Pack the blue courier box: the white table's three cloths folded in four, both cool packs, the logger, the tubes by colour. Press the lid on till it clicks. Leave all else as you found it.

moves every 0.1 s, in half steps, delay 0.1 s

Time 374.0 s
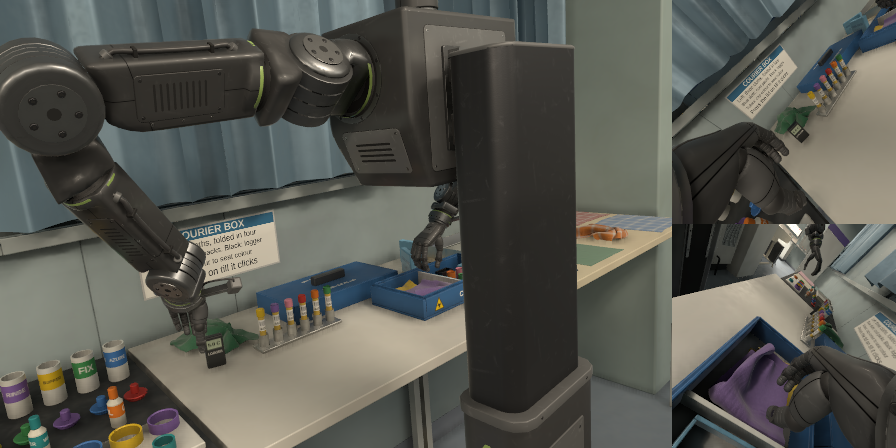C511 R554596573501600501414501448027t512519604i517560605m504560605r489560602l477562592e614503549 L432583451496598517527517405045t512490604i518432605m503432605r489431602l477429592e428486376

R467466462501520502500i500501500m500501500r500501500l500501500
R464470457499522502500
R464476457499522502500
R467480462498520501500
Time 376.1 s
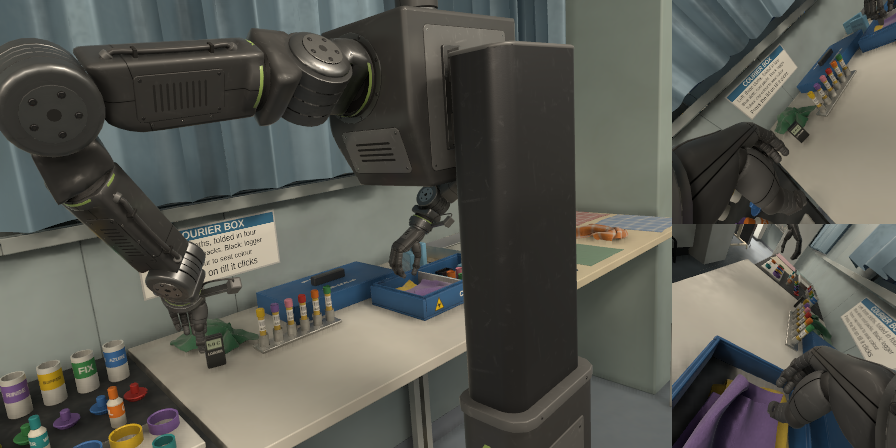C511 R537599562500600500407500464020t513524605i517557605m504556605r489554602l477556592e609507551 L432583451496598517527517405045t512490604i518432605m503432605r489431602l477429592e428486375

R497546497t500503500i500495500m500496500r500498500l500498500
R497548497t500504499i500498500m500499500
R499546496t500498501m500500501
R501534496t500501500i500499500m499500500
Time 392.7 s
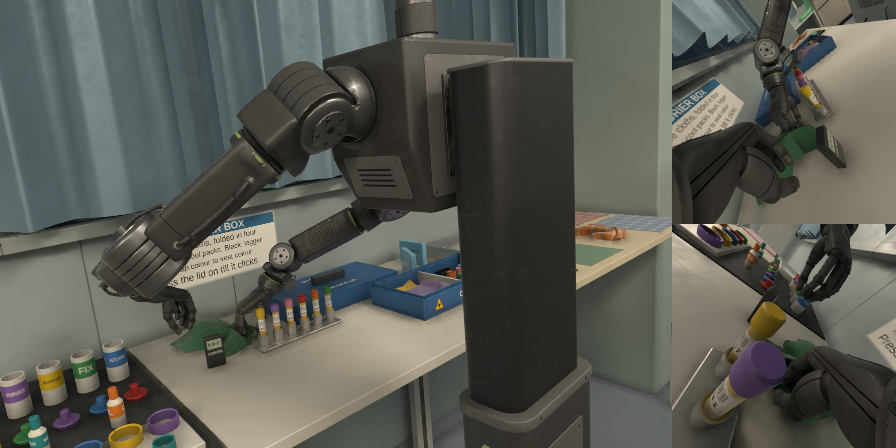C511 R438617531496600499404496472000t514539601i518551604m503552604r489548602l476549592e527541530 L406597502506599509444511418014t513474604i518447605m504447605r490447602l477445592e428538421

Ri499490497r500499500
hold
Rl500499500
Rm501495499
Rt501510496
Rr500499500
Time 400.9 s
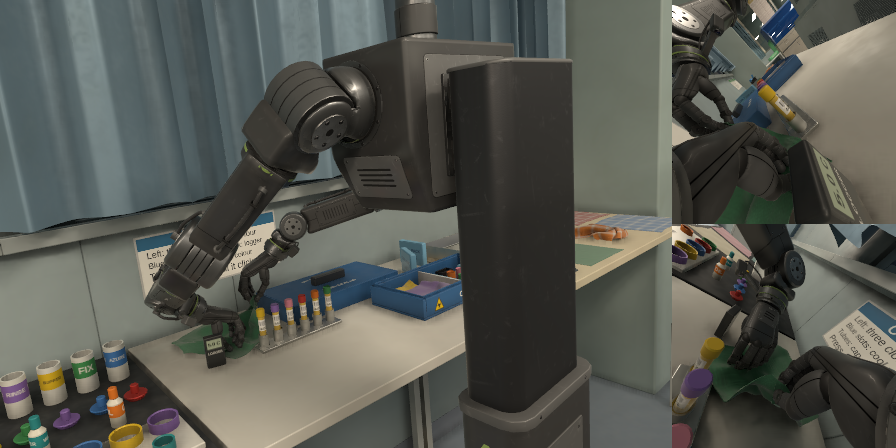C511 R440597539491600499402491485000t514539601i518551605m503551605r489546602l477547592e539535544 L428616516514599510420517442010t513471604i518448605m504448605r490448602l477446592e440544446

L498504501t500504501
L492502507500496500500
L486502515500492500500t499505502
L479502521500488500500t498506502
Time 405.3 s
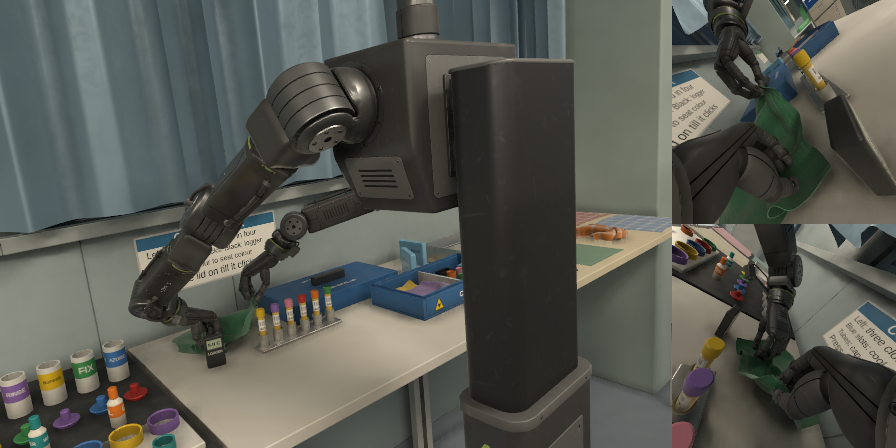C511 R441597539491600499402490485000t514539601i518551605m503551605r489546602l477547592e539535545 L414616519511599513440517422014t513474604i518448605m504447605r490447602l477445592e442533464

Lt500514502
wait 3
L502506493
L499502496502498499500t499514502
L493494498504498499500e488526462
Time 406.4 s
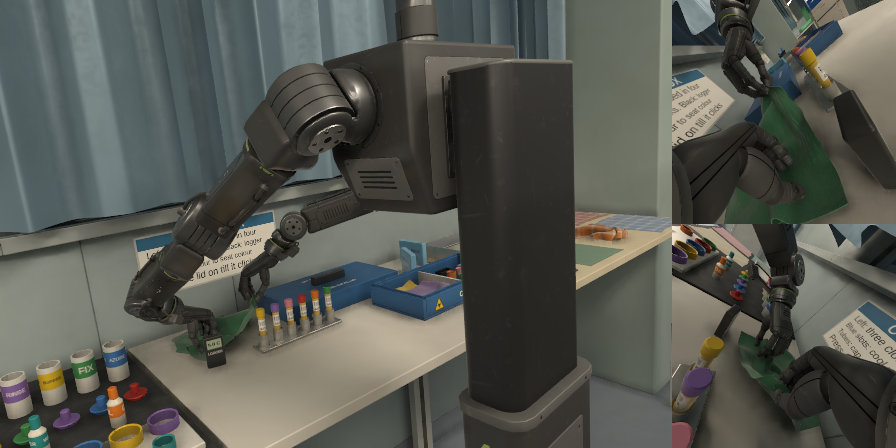C511 R440597539491600499402491485000t514539601i518551605m503551605r489546602l477547592e539535545 L412614520512598515441519421026t512487606i518448605m504447605r490447602l477445592e438539454

L517438487506502498500t501489498e477532405
L528432481t501489498e480524408
L537434478504504499500e484518415
L542438475501506498500
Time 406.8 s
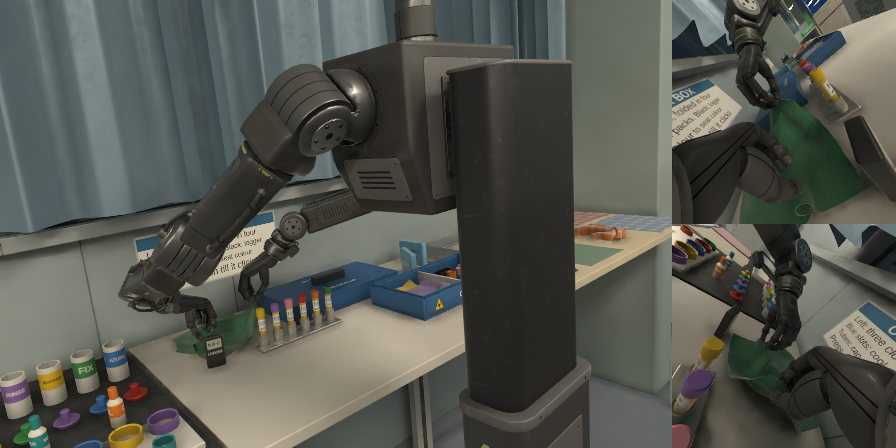C511 R440597539491600499402491485000t514539601i518551605m503551605r489546602l477547592e539535545 L414606519512598517441521422016t513476605i518448605m504447605r490447602l477445592e435543438

L544448474501506498500
L539460478
L529472485
hold
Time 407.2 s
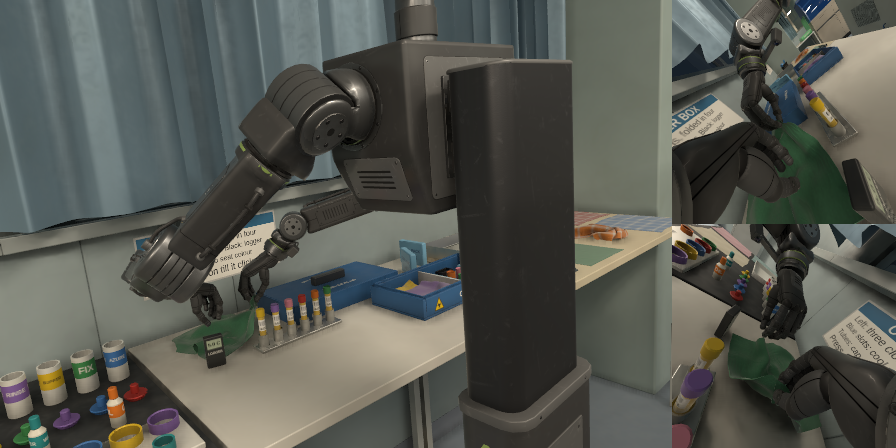C511 R440597539491600499402491485000t514539601i518551605m503551605r489546602l477547592e539535545 L420598515513598518439522424014t513475605i518448605m504447605r490447602l477445592e434544429

L510492497499502498500
hold
hold
hold
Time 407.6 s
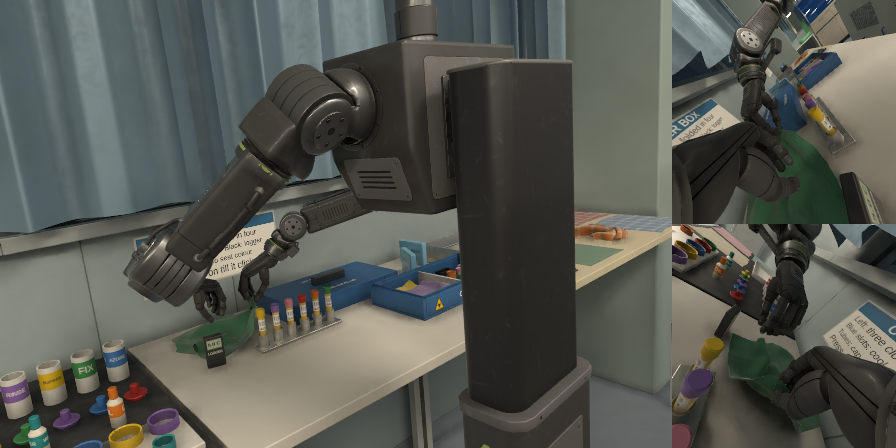C511 R440597539491600499402491485000t514539601i518551605m503551605r489546602l477547592e539535545 L421597515514597517439523424014t513475605i518448605m504447605r490447602l477445592e434544428

L501500498
R504496499e501504502 L501506498e501508504
Re502510506 L502516499e501518504
Re504516511 L504526499e501530504
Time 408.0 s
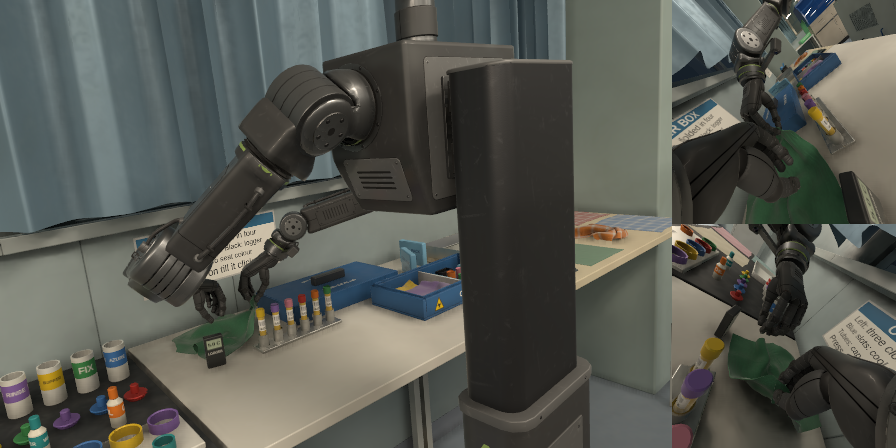C511 R440597539491600499402491485000t514539601i518551605m503551605r489546602l477547592e539536545 L421598515515597517439523424014t513475605i518448605m504447605r490447602l477445592e434545428

Re504522513 L504536499e501538504
Re505526515 L504542499e501544504
Re504528513 L502544499e499546504
Re504528513 L502542499e499544504
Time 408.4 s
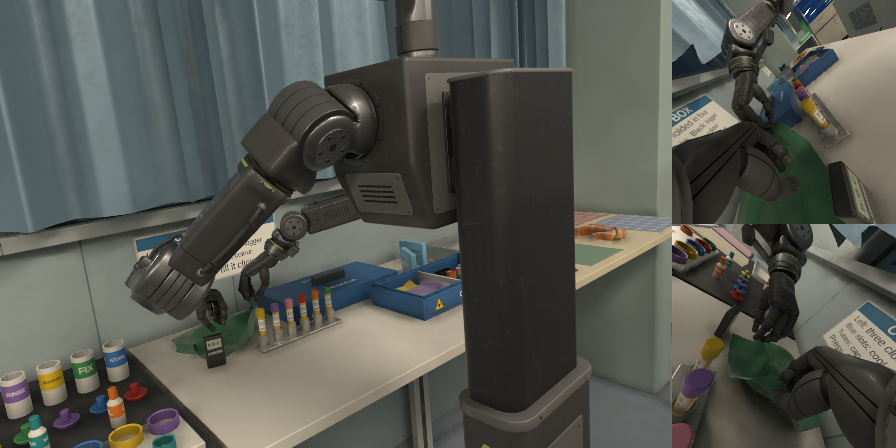C511 R440597539491600499402491485000t514539601i518551605m503551605r489546602l477547592e540539548 L421604515515597517439523424014t513475605i518448605m504447605r490447602l477445592e434552428

R502498499e503524510 L502536499e499538504
R502500499e500518506 L502526499e501528504
Re499510502
hold
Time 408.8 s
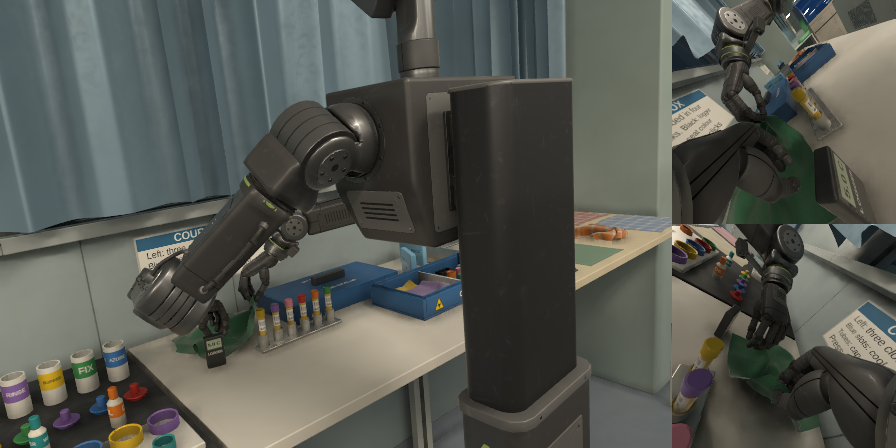C511 R440597539491600499402491485000t514539601i518551605m503551605r489546602l477547592e540542549 L421609515515597517439523424014t513475605i518448605m504447605r490447602l477445592e434557428

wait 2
Lt500501500i500499500m500499500r500498500l500499500
L502500499499500502500t500502500i500497500m500497500r500497500l500497500
L501500498497502503500t500503500i500496500m500496500r500496500l500496500
L501500498495502506500i500498500m500498500r500498500l500498500
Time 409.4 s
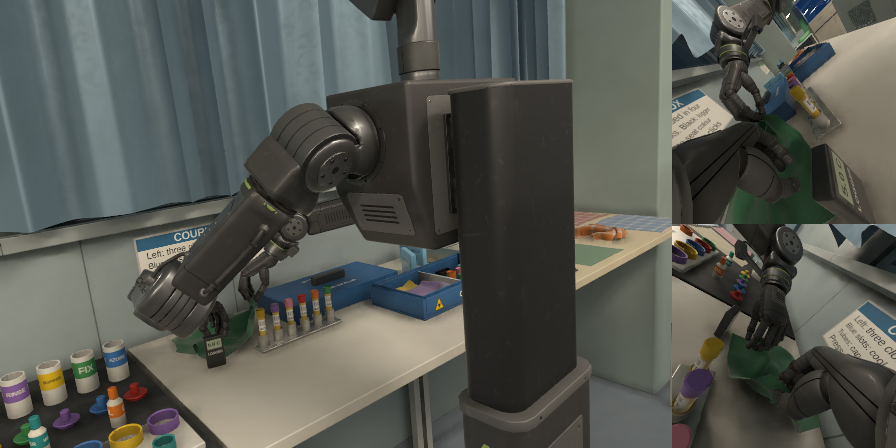C511 R440597539491600499402491485000t514539601i518551605m503551605r489546602l477547592e540543549 L421609515514598517438522424017t513476605i518446605m504445605r490445602l477443592e433557428

L501500498494502506500t500504500i500496500m500496500r500496500l500496500
L501500498492504509500t500502500i500498500m500498500r500498500l500498500
L501502496492504509500t500505500i500496500m500496500r500496500l500496500
L501502496492504509500t500502500i500498500m500498500r500498500l500498500
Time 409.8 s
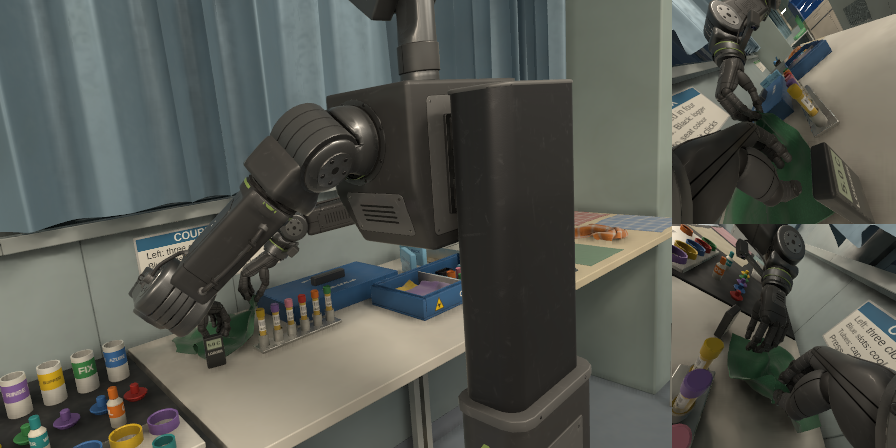C511 R440597539491600499402491485000t514539601i518551605m503551605r489546602l477547592e540543549 L421609514511598513437517425024t513479605i518442605m503442605r490441602l476440592e433556429

L501504496492504509500t500504500i500496500m500496500r500496500l500496500
L501504496490504509500t500502500i500498500m500498500r500498500l500498500
L501508496490506509500t500503500i500497500m500497500r500498500l500497500
L501512496490506509500
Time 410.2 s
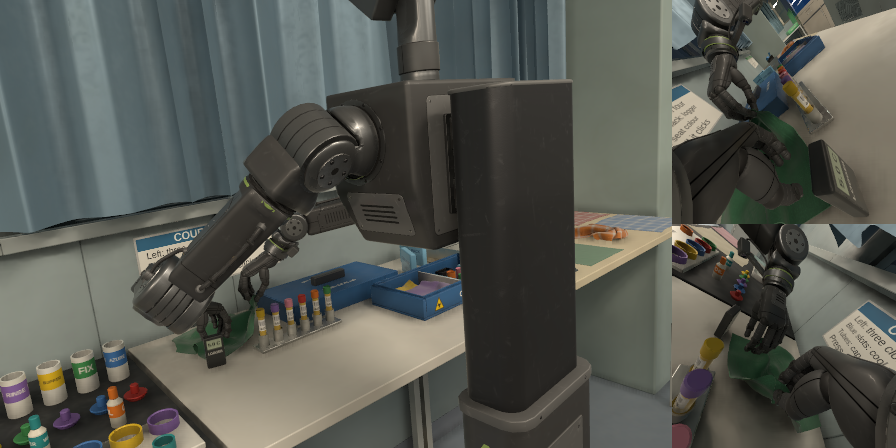C511 R440597539491600499402491485000t514539601i518551605m503551605r489546602l477547592e540543549 L420610513507599509434511425032t512483605i518438605m503438605r490438602l476436592e432555430

L503520495490506509500t500502500r500498500
L500524494490506509500r500499500
L503524495492504507500
L503520495494504506500
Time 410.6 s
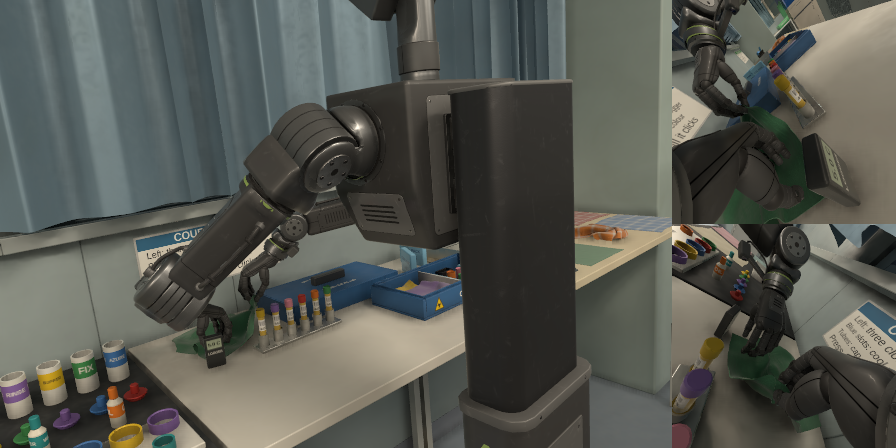C511 R440597539491600499402491485000t514539601i518551605m503551605r489546602l477547592e540543549 L420614513502600503431504427035t512485605i518437605m503436605r490436602l476435592e433555432

L503514497
hold
hold
hold
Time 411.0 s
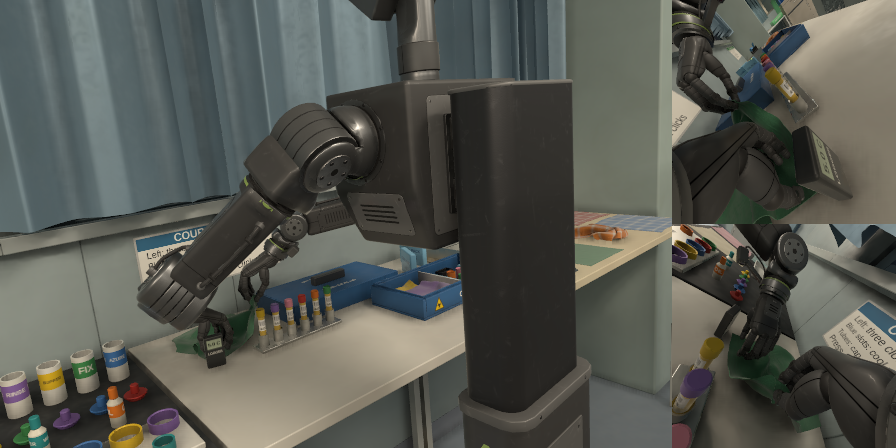C511 R440597539491600499402491485000t514539601i518551605m503551605r489546602l477547592e540543549 L420616512500600501431501428035t512485605i518437605m503436605r490436602l476435592e433555432

L502498499
hold
L502498499
L502500499
L502504499
L502506499
L502506499
L504508499
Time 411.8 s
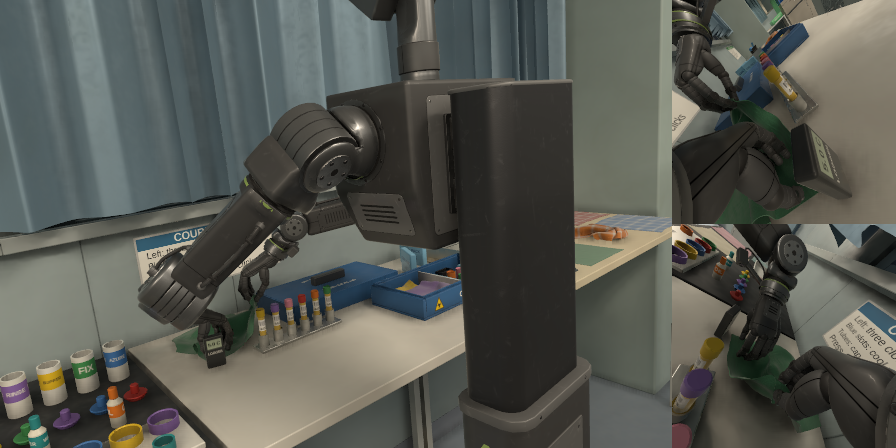C511 R440597539491600499402491485000t514539601i518551605m503551605r489546602l477547592e540543549 L420617512500600501430501428036t512485605i518437605m503436605r490436602l476435592e433556433

hold
hold
L501506498
R502500499
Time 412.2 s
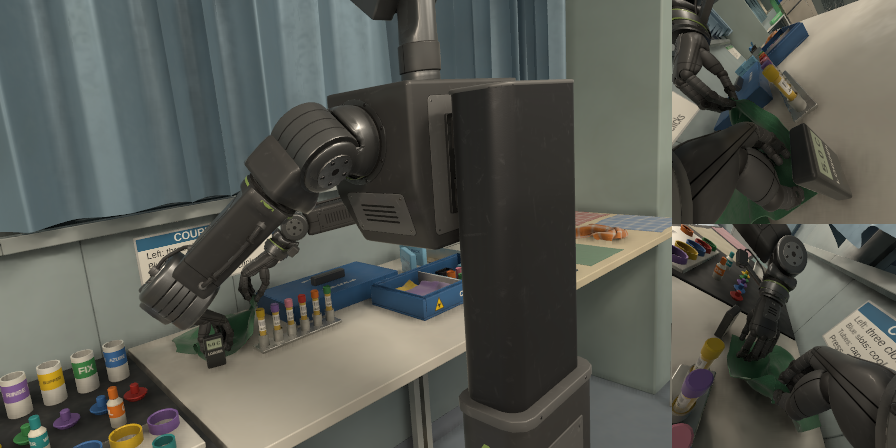C511 R440597539491600499402491485000t514539601i518551605m503551605r489546602l477547592e540543549 L420617512500600501430501428036t512485604i518437605m503436605r490436602l476435592e433556433

Lt501499500
hold
L501504498i499499500
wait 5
Li501500500
L504506499t500496500i501502500m500501500r500505500l501504500
Lt501488498i500506499m500503499r500506500l501506500
Lt501480496i500510498m500505499
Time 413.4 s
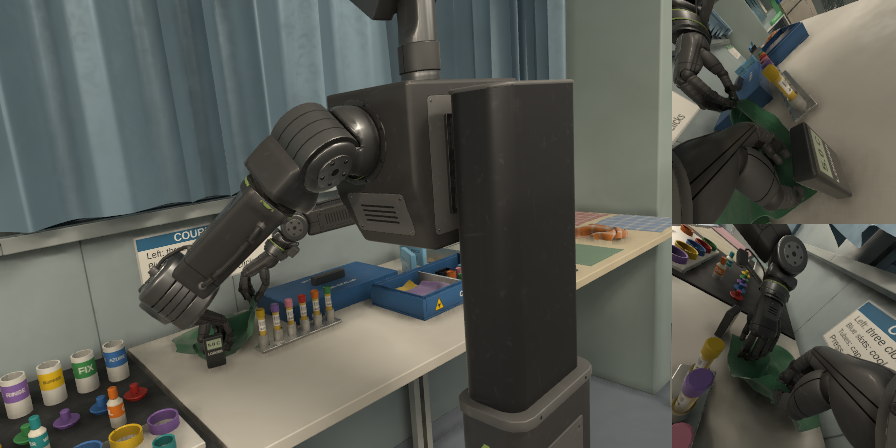C511 R440597539491600499402491485000t514539601i518551605m503551605r489546602l477547592e540543549 L420617512500600501430501428031t513482604i518438605m503438605r490440602l477438592e433556433

L504506499501500498500t502480495i500511498m500506499r500503500l500503500
Lt501486496i500509498m500506499r500503500l500503500
Lt501492498i500507499m500506500r500505500l500505500
Lm500505500r500505500l500505500
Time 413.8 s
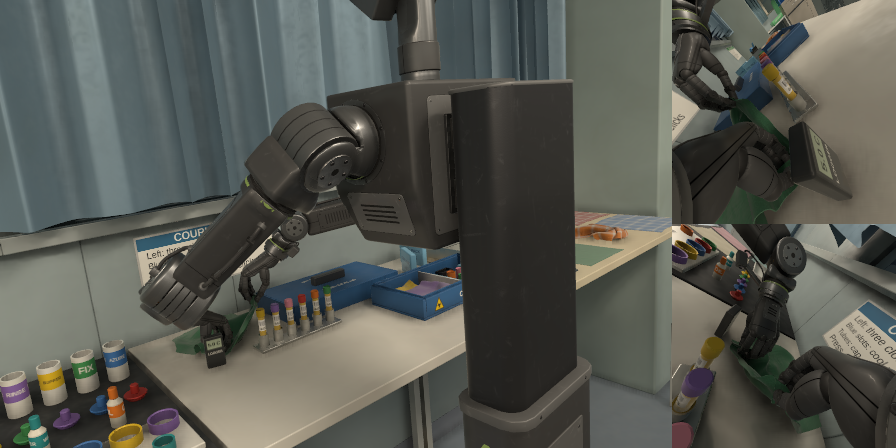C511 R440597539491600499402491485000t514539601i518551605m503551605r489546602l477547592e540543549 L420617513501600502430502428002t514462600i518449603m504445603r490445602l477443592e433556433

L502504499t500496499i500505500m500504500r500504500l500505500
Lt500494498i499506499m500504500r500504500l500504500
L504506499502500499500t500495499l500503500
Lt500493497i500506498m500504499r500503500l500503500
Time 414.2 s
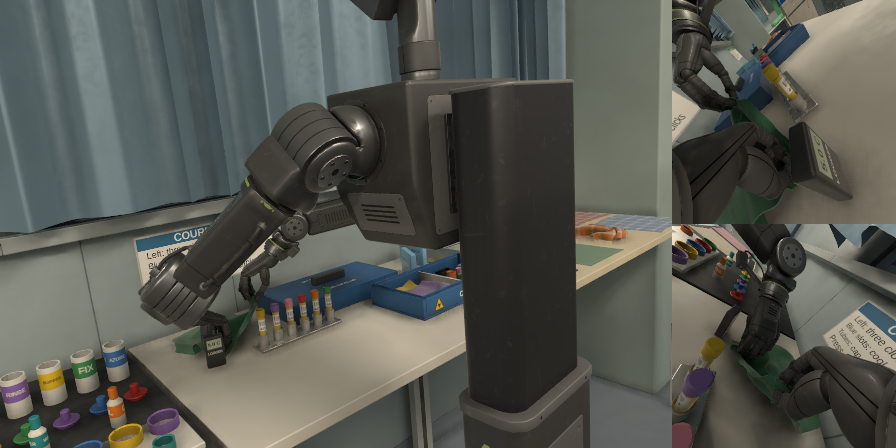C511 R441597539491600499402491485000t514539601i518551605m503551605r489546602l477547592e540543549 L420617513501600502430502428000t514463601i517451604m503449604r490450602l477448592e434556433

Lt501492497i500507498m500504499r500503500
L502506499l500502500
L504506499499500498500
Lt501491497i500508498m500504499r500501500l500501500
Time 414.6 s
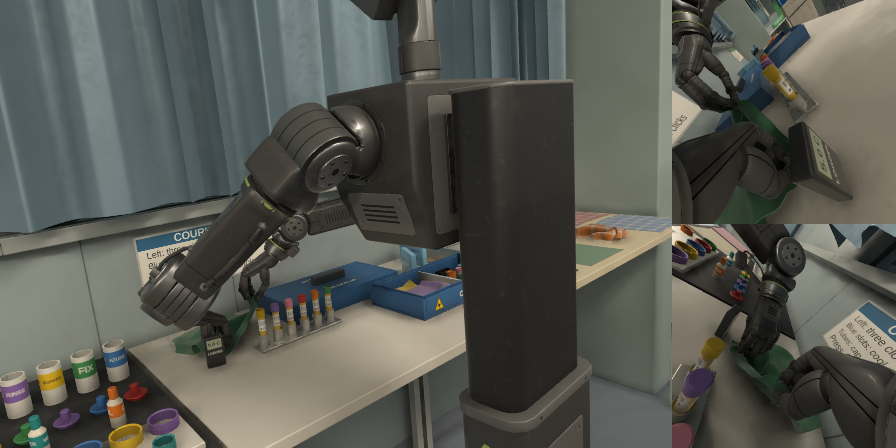C511 R441597539491600499402491485000t514539601i518551605m503551605r489546602l477547592e540543549 L420617513502600503431503428000t514462601i517451604m503450604r490453602l477451592e434556433

hold
L504506499500500500500t501490496r500501500l500501500
L504506499i499509497m500505498r500502500l500502500
L504506499500500500500
R502498499
Lt501489495
hold
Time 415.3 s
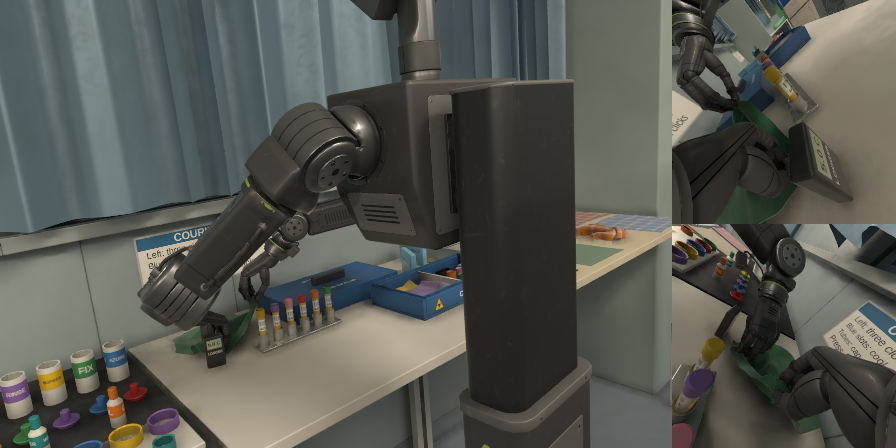C511 R440597538491600499402491485000t514539601i518551605m503551605r489546602l477547592e540543549 L420617513503600503431504428000t514463601i517451604m503451604r490455602l477453592e434556433

hold
L502500499
L502494499500498500500
L500486500
L496476501502496499500i500510497
L492466502504492499500
L488462502503488497500
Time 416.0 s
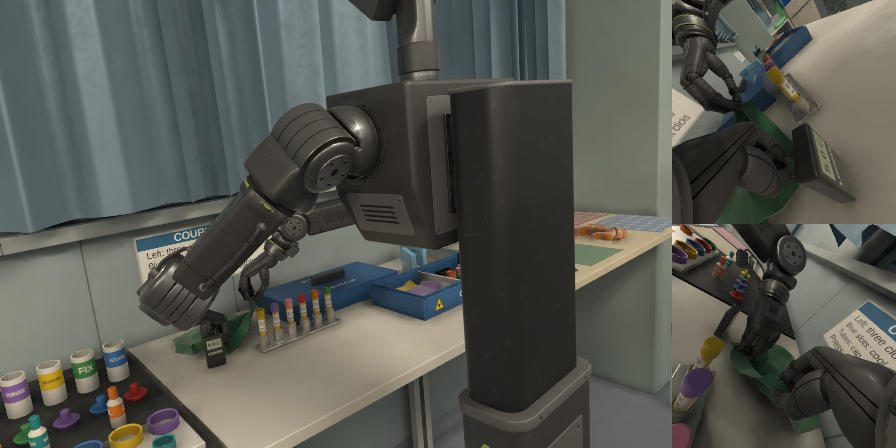C511 R440597539491600499402491485000t514539601i518551605m503551605r489546602l477547592e540543549 L420615513503600504432505427000t514463601i517451605m503451604r490455602l477453592e433556432

L484462503503486497500t501488495m501505498r500501500l500501500
L480462504503482497500
L478462505503480497500
L478464503504480499500i499511496
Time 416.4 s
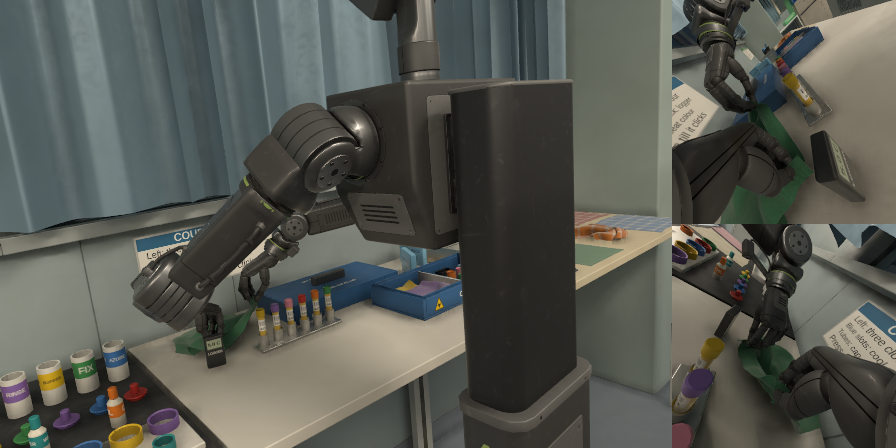C511 R440597539491600499402491485000t514539601i518551605m503551605r489546602l477547592e540543549 L417609514504600506438507422000t514463602i518451605m503451604r490456602l477454592e432554430

L481464500504478499500
L483462499504478499500r500501500
L484462496501476498500i500511496
L485462498502476499500
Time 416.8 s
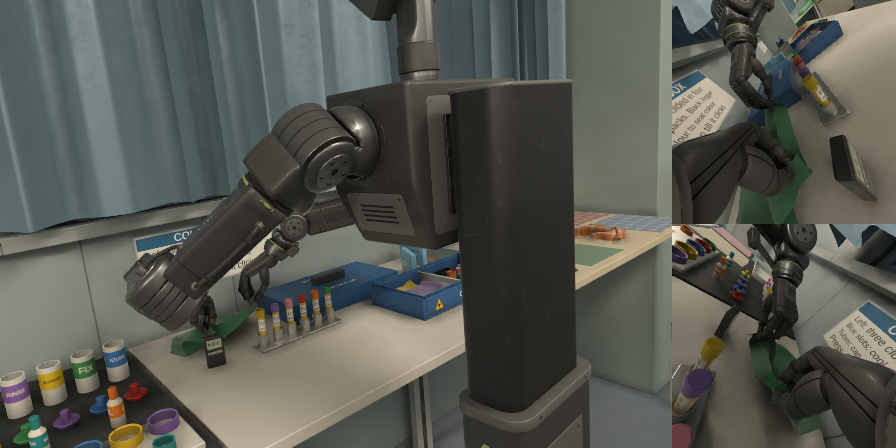C511 R440597539491600499402491485000t514539601i518551605m503551605r489546602l477547592e540543549 L413604514504600508447509416000t514463602i517451605m504451604r490456602l477454592e430553426

L487464498502476499500
L489468497502476499500t501487495
L493474496502480499500
L494480495502484499500m500506498l500501500
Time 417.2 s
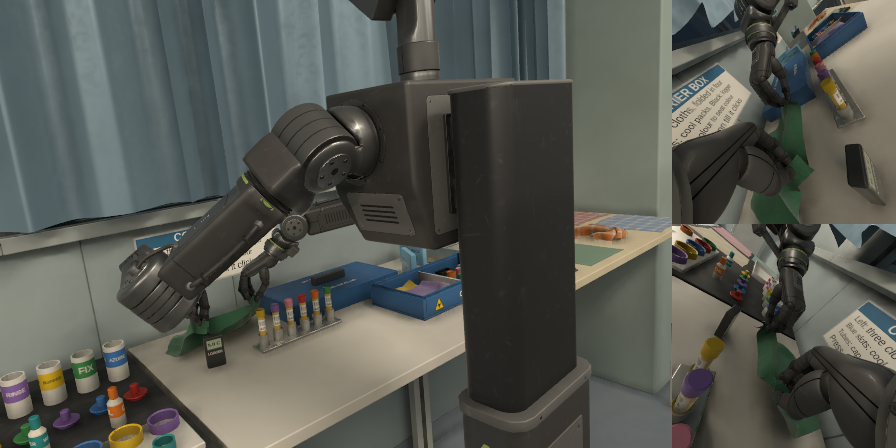C511 R440597539491600499402491485000t514539601i518551605m503551605r489546602l477547592e540543549 L411599514504600509459510409000t514462602i517451605m504451605r490456602l477454592e429552423

Lt501487494
Lr500501500
L502496499500498500500i500512496
hold
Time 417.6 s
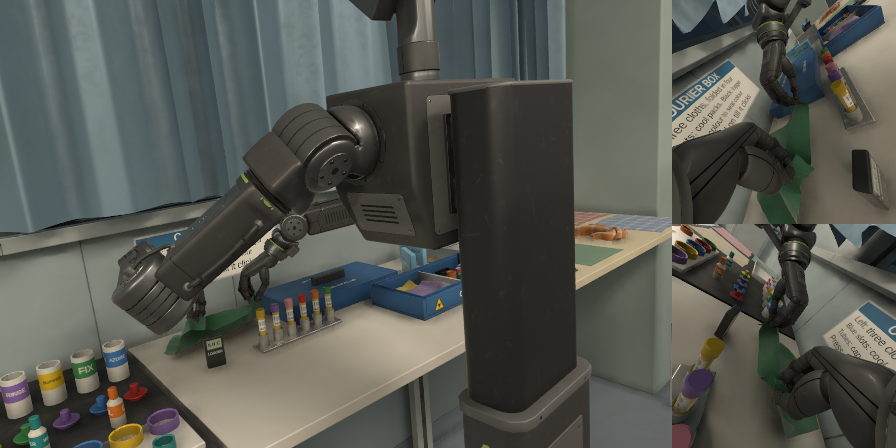C511 R440597539491600499402491485000t514539601i518551605m503551605r489546602l477547592e540543549 L410597513503599510464511407000t514462602i518451606m503451605r489457602l477455592e429552421

Ll500501500
Li498512495m501507497
L502496499i498512495
R502490499501502502500 L502490499500498500500
R502482501 L500480500
R501466504499502504500 L498466501502496499500
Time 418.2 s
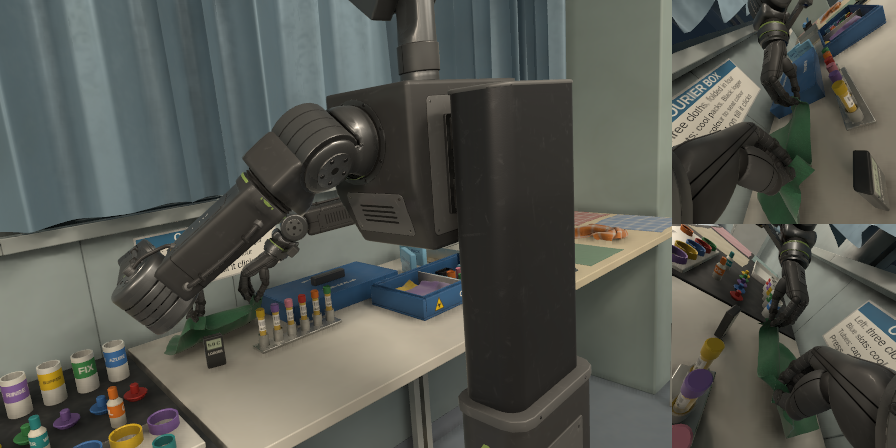C511 R440597539490600499402490485000t514539601i518551605m503551605r489546602l477547592e541542549 L410596514503599510464510407000t514463602i517451606m504452605r490457602l476456592e429552421

R502452506500504506500 L496454501504494499500
R500442506498506507500 L497442503506490498500
R502434506499506509500 L497436503506490498500
R502432506499506509500 L499432502508490498500
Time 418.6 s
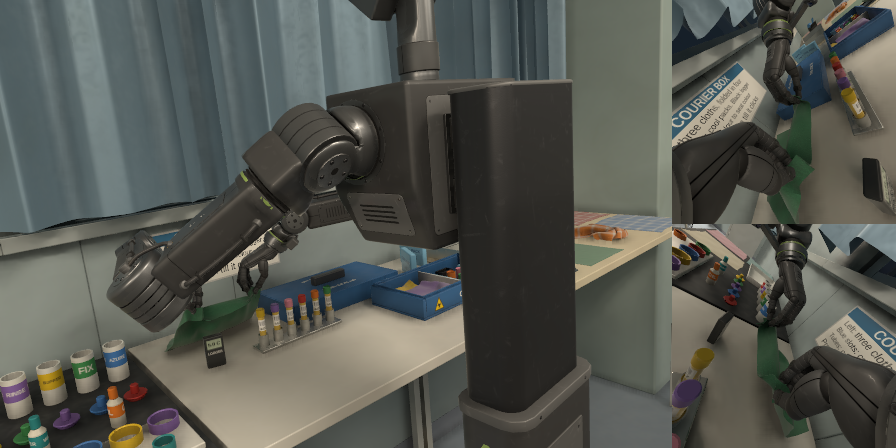C511 R440590539487599499402487487000t514539601i518551605m503551605r489546602l477547592e542540551 L409590514504599512468513406000t514463602i517451606m504452605r490457602l476456592e427550420

R502430506499506509500 L496430501508490498500
R502428506500508506500 L498428501508490498500
R502430506500508506500 L498428499506490498500e486476490
R501428504500508506500 L498428499506490498500e486474490
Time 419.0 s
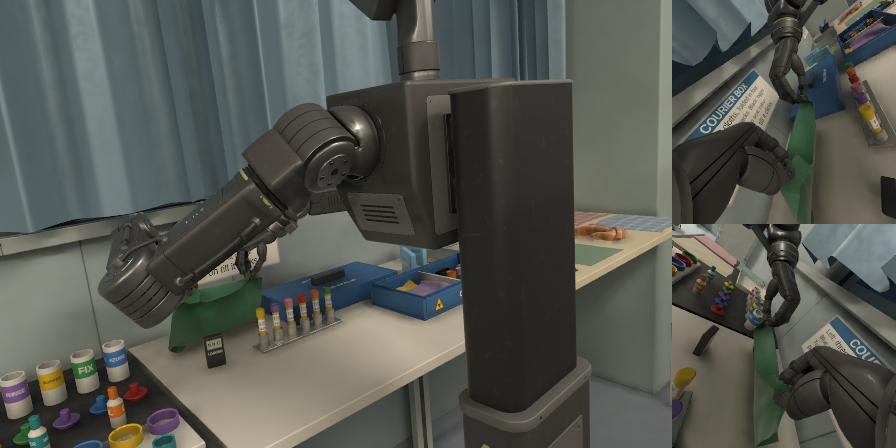C511 R439579540483599499402483491000t514539601i518551605m503551605r489546602l477547592e544537554 L408579515504599516473516405000t514463602i517451606m504452605r490457602l476456592e426547418

R503428503499510509500 L499428498506490498500
R503430503499510509500 L499430498508488498500
R503430503500510508500e506474513 L499430498508488498500
R503432503500510506500 L499432498508490498500
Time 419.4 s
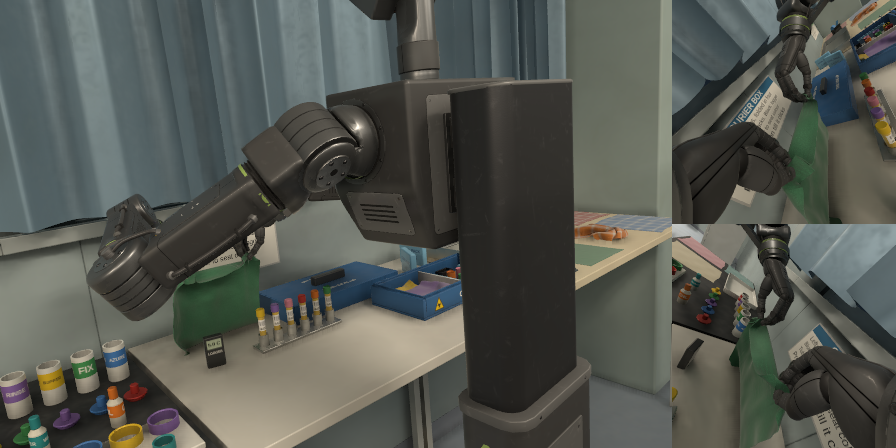C511 R439568541479598499402479496000t514539601i518551605m503551605r489546602l477547592e545534556 L408568515504598519479520404000t514463602i517451606m504451605r490457602l476456592e424543416

R505436503500510506500t501511495 L501436498506490500500
R504446501499508504500 L501446498
R504458501499508504500 L501458498504494501500
R504474501 L501474498
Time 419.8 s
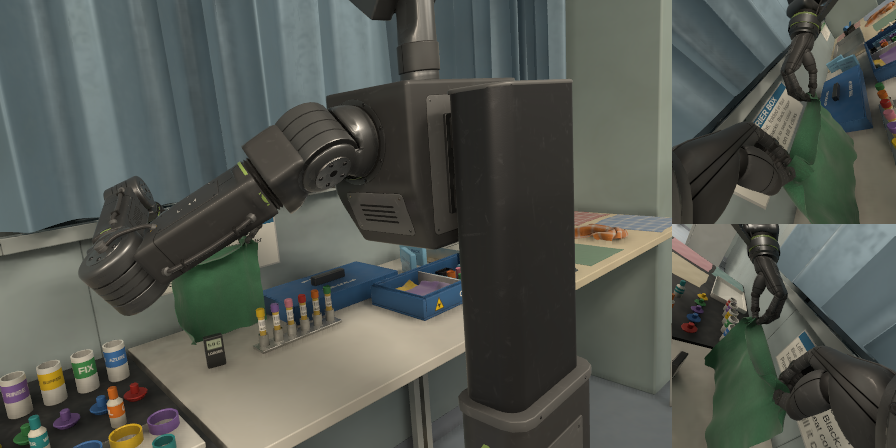C511 R439559541476597500403476501000t514539601i518551605m503552605r489546602l477547592e545530557 L407559514503597523484523404000t514463602i517451606m504451605r490457602l476456592e422541415

hold
hold
hold
hold
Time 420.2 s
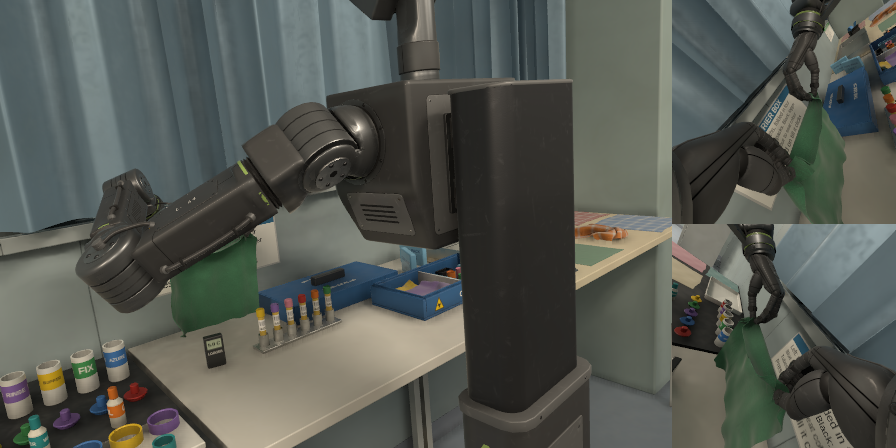C511 R439557542475597500403475502000t514539601i518551605m503552605r489546602l477547592e546530557 L407556514503597524485524404000t514463602i517451606m504451605r490457602l476456592e422540414

hold
hold
hold
L502498499
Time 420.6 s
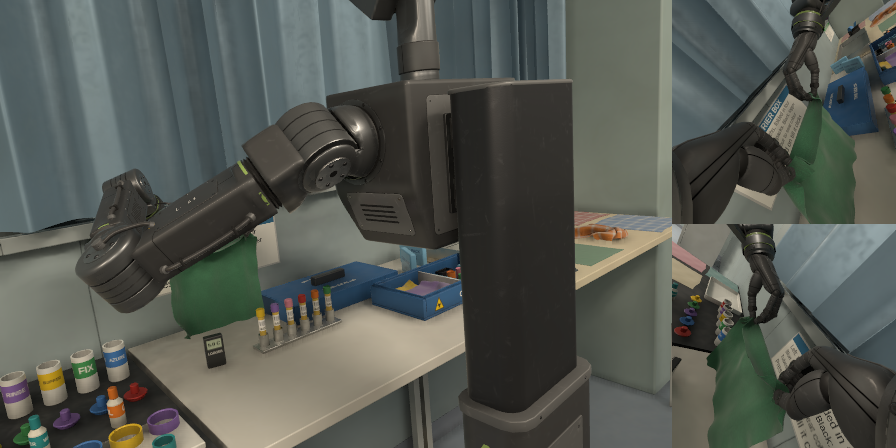C511 R439557542475597500403475502000t514539601i518551605m503552605r489546602l477547592e546530557 L407557514503597524485524404000t514463602i517451606m504451605r490457602l476456592e422540414

R504490499e498490501 L502490499e499490504
R504478499e498476501 L502476499e499478504
R504458501e498460501 L504458499e499460504
R504442501e498446501 L504442499e499448504
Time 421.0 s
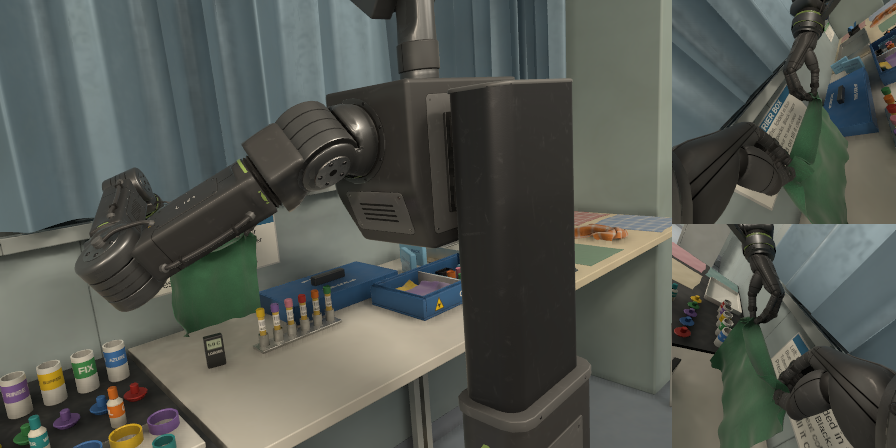C511 R439555542475597500403475502000t514539601i518551605m503552605r489546602l477547592e546527557 L407555514503597524485524404000t514463602i517451606m504451605r490457602l476456592e422538414

R504430499e496438501 L504430499e498440507
R502414501e494430502 L502422499e496436507
R502398501e490422503 L500406500e495432510
R511494496502500499500 L511492496501500502500e500504506
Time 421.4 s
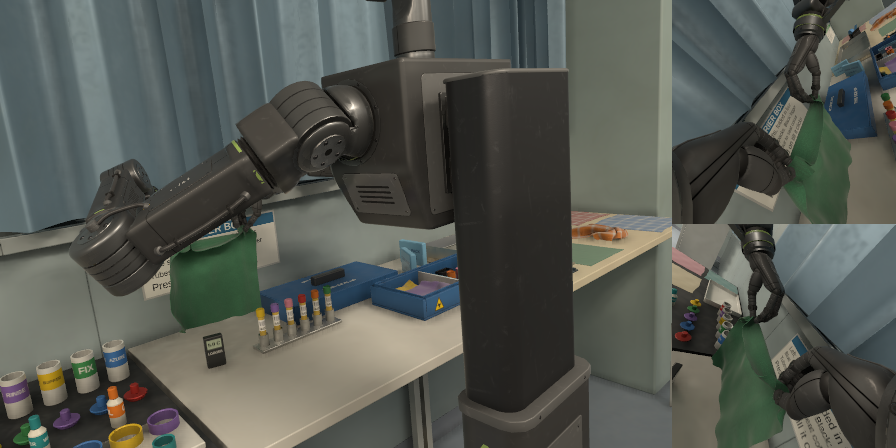C511 R439553541475597497403475504000t514539601i518551605m503552605r489546602l480548592e547524557 L408552514506597523486523404000t514463602i517451606m504451605r490457602l480456592e423533413

L511494496
hold
hold
hold
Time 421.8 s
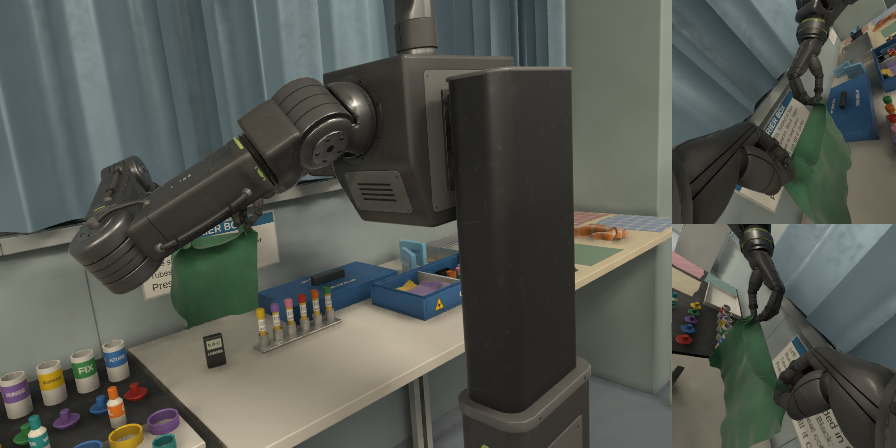C511 R440553540476597497403476505000t514539601i518551605m503552605r489546602l478547592e547524557 L409551514505597523486524404000t514463602i517451606m504451605r490457602l477456592e423533414

Rl499500500 Lt501488495i500511496m500506498
Lt500494498i500507497m499504498
Lt499497499i500506498m499504499
Lr500501500
